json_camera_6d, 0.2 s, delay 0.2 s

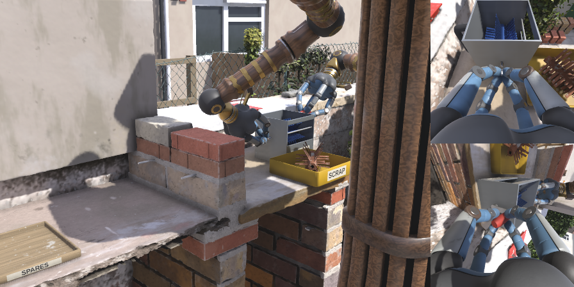R 350 -123 1759, -55 76 -35, -82 -57 6, 23, tips 0 -22 179, 20 0 178, 0 20 178, -22 0 180. L 162 -24 1601, 61 37 70, 76 -52 -39, 5, tips 0 13 179, 15 -1 179, 1 -11 178, -11 1 178. Base. Camera 488, -1 -97 -25
{"right": {"position": [0.350, -0.123, 1.759], "rotation": [0.155, -0.316, -0.936, -0.820, -0.570, 0.057], "gripper": 0.023, "thumb": [0.000, -0.022, 0.179], "index": [0.020, 0.000, 0.178], "middle": [0.000, 0.020, 0.178], "ring": [-0.022, 0.000, 0.180]}, "left": {"position": [0.162, -0.024, 1.601], "rotation": [-0.220, -0.771, 0.597, 0.758, -0.520, -0.392], "gripper": 0.005, "thumb": [0.000, 0.013, 0.179], "index": [0.015, -0.001, 0.179], "middle": [0.001, -0.011, 0.178], "ring": [-0.011, 0.001, 0.178]}, "base": [0.000, 0.000, 0.000]}

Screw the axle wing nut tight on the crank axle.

{"right": {"position": [0.348, -0.122, 1.759], "rotation": [0.150, -0.312, -0.938, -0.821, -0.567, 0.058], "gripper": 0.009, "thumb": [0.000, -0.018, 0.177], "index": [0.017, 0.002, 0.177], "middle": [0.001, 0.017, 0.177], "ring": [-0.015, -0.001, 0.177]}, "left": {"position": [0.165, -0.025, 1.605], "rotation": [-0.215, -0.772, 0.599, 0.759, -0.518, -0.395], "gripper": 0.000, "thumb": [0.000, 0.010, 0.177], "index": [0.010, 0.001, 0.176], "middle": [0.000, -0.008, 0.176], "ring": [-0.007, 0.000, 0.176]}, "base": [0.000, 0.000, 0.000]}
